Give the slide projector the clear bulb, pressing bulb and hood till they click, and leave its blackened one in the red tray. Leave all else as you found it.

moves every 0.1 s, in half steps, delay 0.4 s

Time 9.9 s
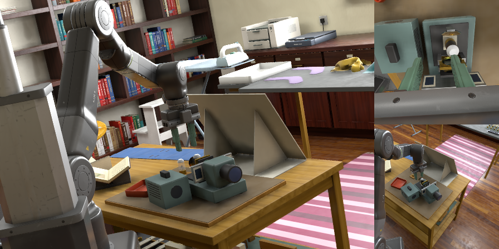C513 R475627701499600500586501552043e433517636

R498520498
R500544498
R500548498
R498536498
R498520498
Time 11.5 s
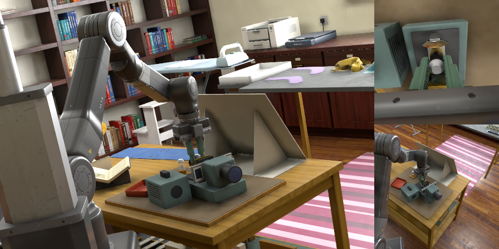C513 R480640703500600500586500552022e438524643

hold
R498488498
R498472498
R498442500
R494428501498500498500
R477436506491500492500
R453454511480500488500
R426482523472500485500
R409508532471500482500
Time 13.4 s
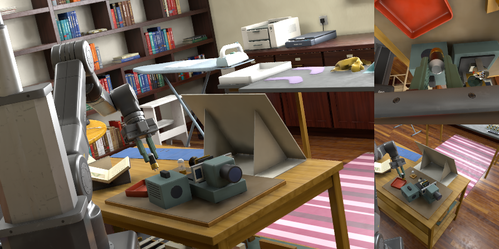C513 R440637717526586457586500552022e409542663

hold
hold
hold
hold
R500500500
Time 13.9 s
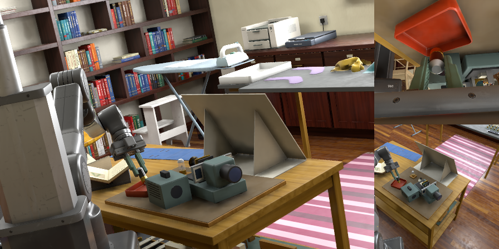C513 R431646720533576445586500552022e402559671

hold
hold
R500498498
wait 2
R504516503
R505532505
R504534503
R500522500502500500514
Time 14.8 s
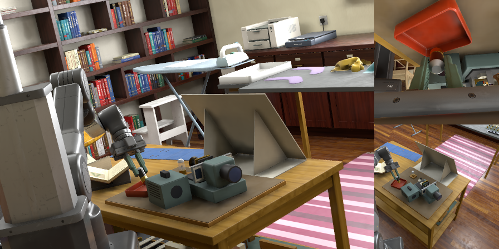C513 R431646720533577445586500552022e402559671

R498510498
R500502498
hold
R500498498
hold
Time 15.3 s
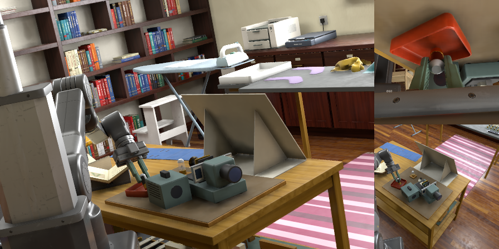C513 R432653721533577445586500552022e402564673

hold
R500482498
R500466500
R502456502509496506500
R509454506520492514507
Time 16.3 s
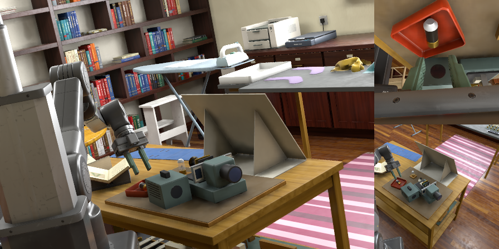C513 R434644723530584454583501555036e404554669

R572488540526490521500
R568498539527490519500
R561506534527490519500
R543514522523492517500
R522518512518494512500
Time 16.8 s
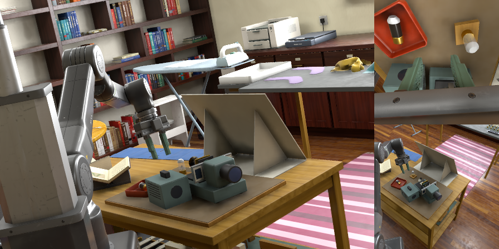C513 R452638733514597479577502563043e417544664

R505512505509496506500
R500502500
hold
hold
hold
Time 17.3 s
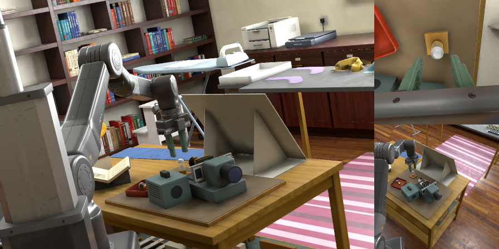C513 R464641740500600500572500569043e429545662

hold
R496498497
hold
R496498497
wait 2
R498522502
R498544502
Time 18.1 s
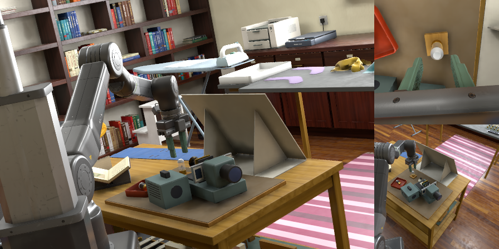C513 R463641740500600500572500569043e429545662

R498548502
R498536500
R498520498
hold
hold
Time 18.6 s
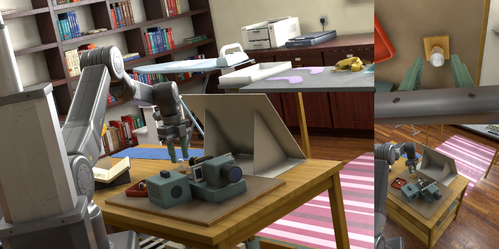C513 R463648740500600500572500569043e429547664

R498496498500500500476
hold
R498498500
hold
hold
hold
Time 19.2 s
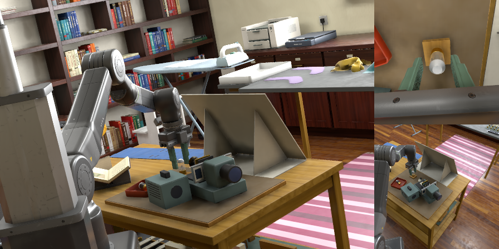C513 R463652740500600500572500569043e430550665

R498498498502500500495
hold
R498498498500500500500
hold
hold
R498486498
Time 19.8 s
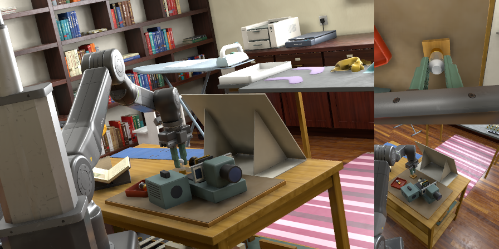C513 R463651740500600500572500569022e430550665

R501468496
R504446489
R509432475
R517428454500502500500
R526430438500504500500
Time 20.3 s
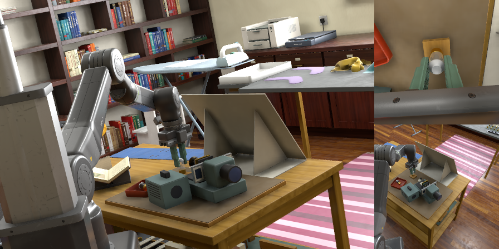C513 R463650740500600500572500569022e430549665

R532438427500504500500
R533448421498504500500
R536456419498504500500
R536464417500504500500
R536480419500504500500
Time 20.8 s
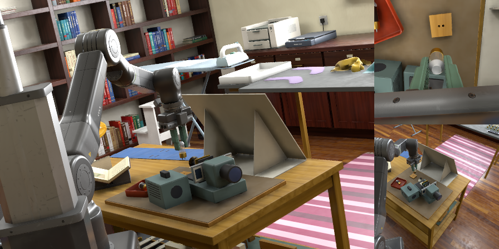C513 R468632729500600501573499568022e431535655

R530496428
R519516453498502500500
R509526475
R502520490
hold
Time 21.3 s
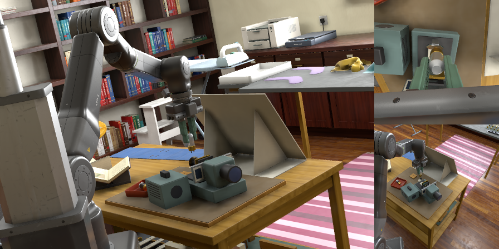C513 R478624708500600501576500565022e434520640

hold
hold
R498520500
R498540500
R498542498
R498532498
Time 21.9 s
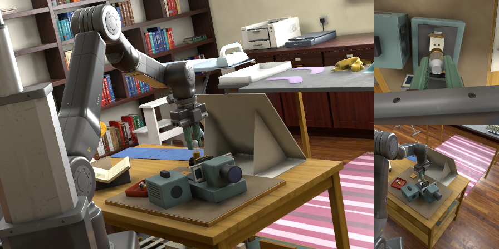C513 R480628703500600500576500565022e436519638

R498522498
R498514498
R498506498
R498500500
hold
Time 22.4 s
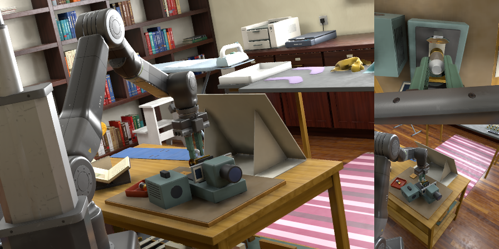C513 R480636703500600500576500565022e437523642

hold
R498502498
R498508498
R498510498
R498514498
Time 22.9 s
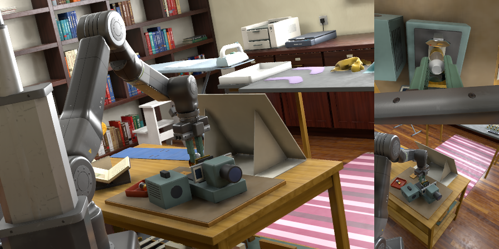C513 R480639703500600500576500565022e438524643

R498518498
R498524498
R498524498500500500500
hold
hold
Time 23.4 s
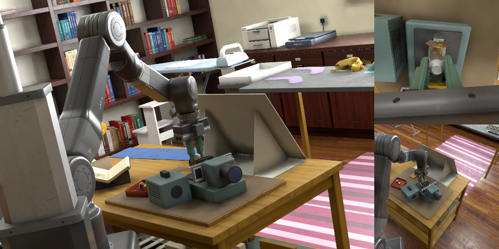C513 R480639703500600500576500565022e438524643

R498528498
R498532498
R498536498
R498538498
hold
hold
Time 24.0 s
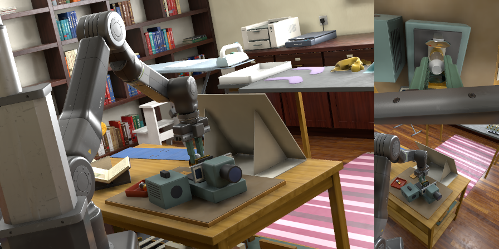C513 R480640703500600501576499565022e438524643

R498528498
R498518498
R498506498
R498496498
R498494498
hold
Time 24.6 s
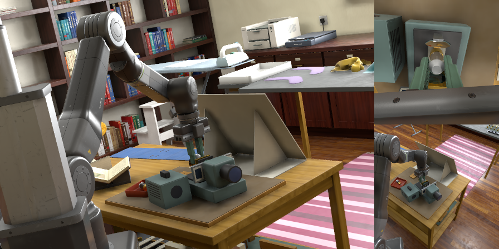C513 R480640703500600501576499565022e438525643

hold
R498498498500500500500
hold
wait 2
R498498498500500500516
hold
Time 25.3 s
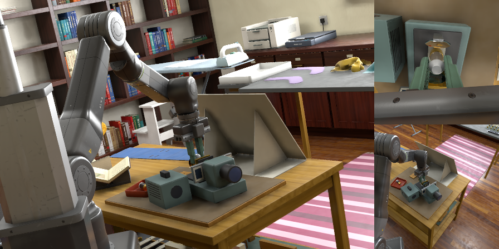C513 R480640703500600501576499565022e438524643

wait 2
R498498498
hold
R498490498
R498468498
R498446498
R498430498500502500500
R491430494500506500500
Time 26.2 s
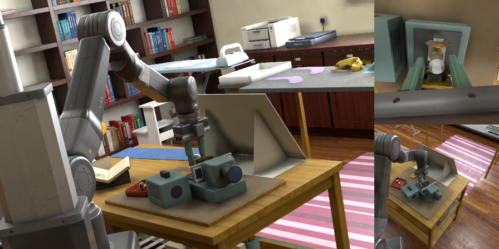C513 R480640703500600500576500565038e438524643

R471450482500508500500
R449476468500510500500
R429498456500514500500
R418516448500514500500
R416530447500512500500
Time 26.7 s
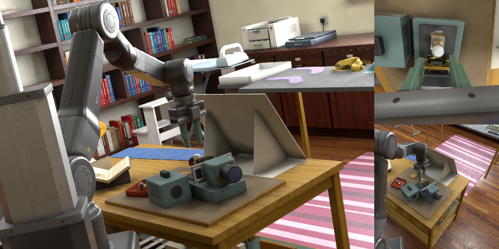C513 R478624702500600501578499563038e435518637

R429540456500510502500
R453542471
R475534483500502500500
R489518492
R497504495
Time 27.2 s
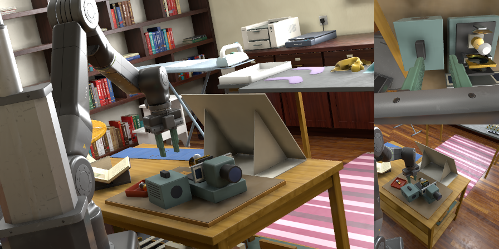C513 R459628690501600501585499553038e425509628

hold
hold
hold
hold
R500500500
hold
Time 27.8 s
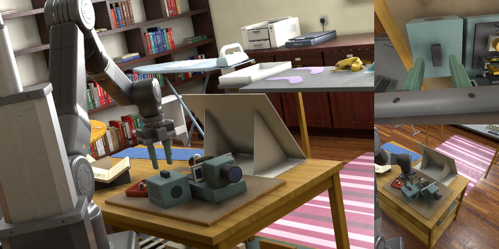C513 R454634687500600501586500552038e423510629

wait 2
R500516498
R500532498
R500536498500502500500
R498528498
R498516498500500500500
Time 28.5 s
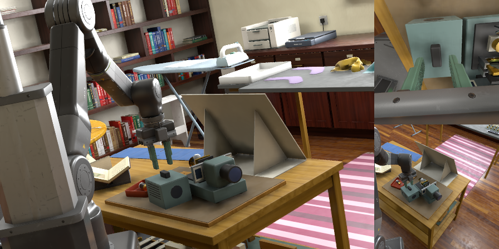C513 R454634688500600501586499552038e423510629

hold
hold
R498498498500500500462
hold
hold
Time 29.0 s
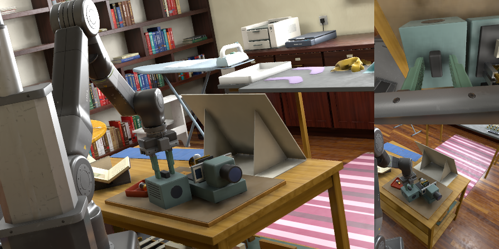C513 R454642688500600500586500551038e424513634

hold
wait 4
R500476500
R500450500
R504420501
R512402502
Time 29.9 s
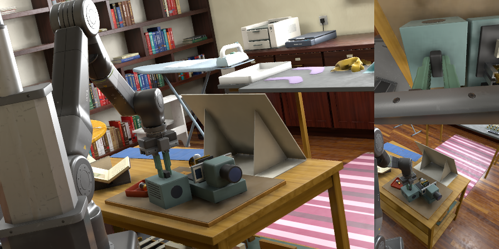C513 R454642688500600500586500551016e424513634

R524398511
R537404517
R554418527
R569434531
R580462538
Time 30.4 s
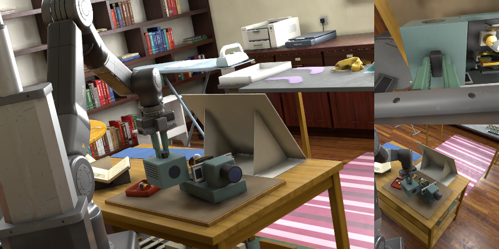C513 R456624688500600500586500551016e423507626

R582488540
R563512530
R538526515
R513518505
R502504500
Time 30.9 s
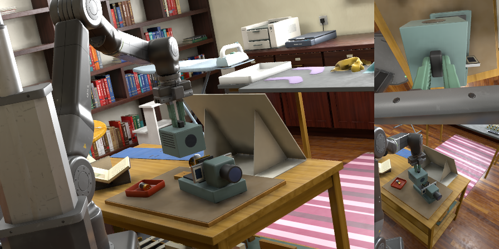C513 R474607697500600500586500551016e428508625

hold
hold
hold
hold
R496498497
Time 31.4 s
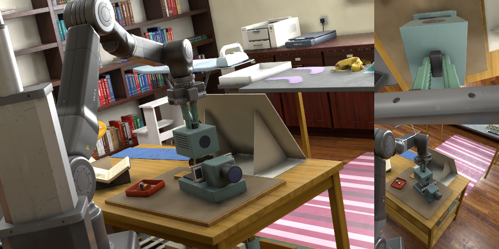C513 R481611701500600500586500551016e434513631

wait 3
R498518498
R498542498
R498564498
R498570498
R498556498
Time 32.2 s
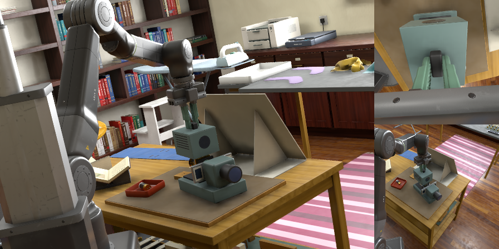C513 R481612701500600500586500551016e434513631

R496538497
R498522498
R498516498
hold
hold
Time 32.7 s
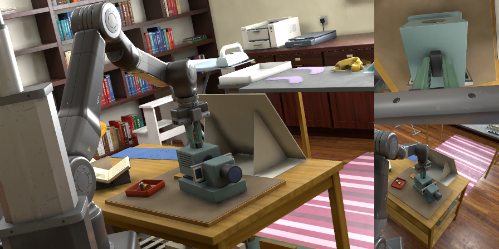C513 R481628701500600500586500551016e436518636

hold
R498506498
R498512498
R498518498
R498524498
R498530498
R498536498
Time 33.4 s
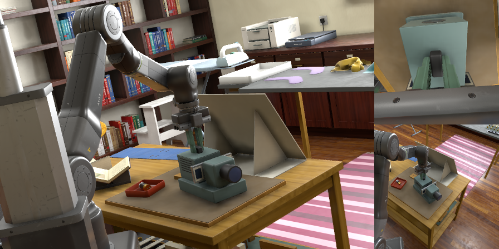C513 R481631701500600500586500551016e437519638

hold
hold
hold
R498524498
R498514498
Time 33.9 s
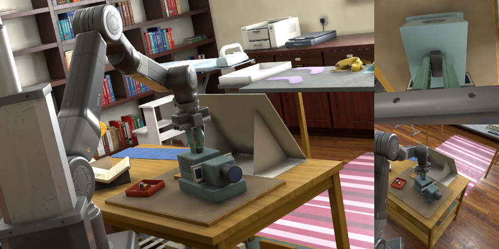C513 R481631701500600501586499551016e437520639

R498504498
R498494498
hold
R498492498
hold
hold
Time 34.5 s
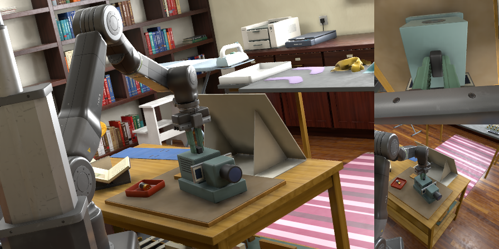C513 R481631701500600500586500551016e437520638

R498496498500500500500
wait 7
R498498498500500500522
hold
hold
hold
R498494498500500500522
R498478498
R497456495
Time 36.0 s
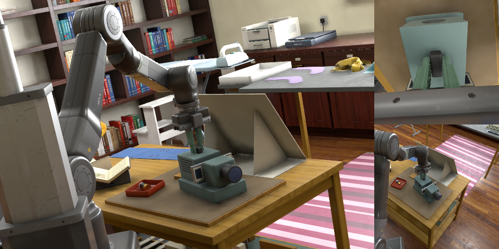C513 R481631701500600500586500551023e437520638

R498438487
R501428476
R502428460
R502438447
R501454451
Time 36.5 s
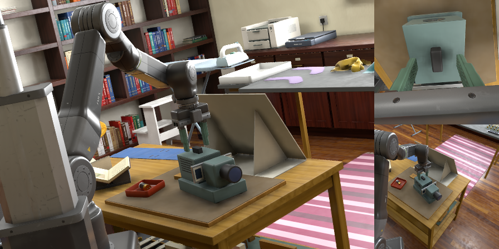C513 R481626701500600500586500551060e436518636

R500470465
R499486482
hold
R498498498
hold
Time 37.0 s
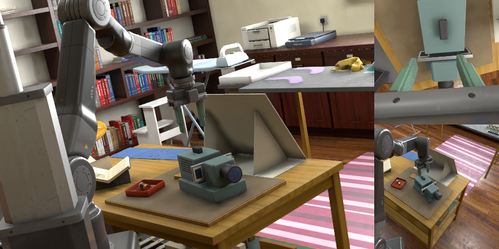C513 R482610690500600501586499551060e433508624

hold
hold
hold
hold
hold
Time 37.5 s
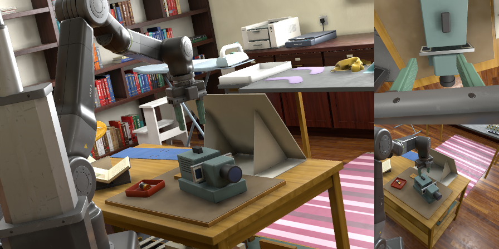C513 R482608688500600500586500551060e433507622

hold
hold
hold
hold
hold
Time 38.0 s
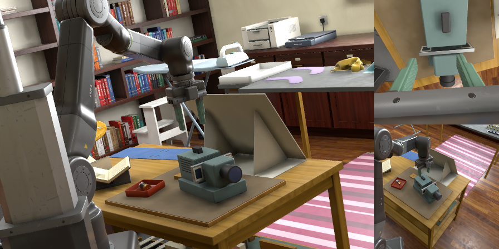C513 R482608688500600500586500551060e433507622

done
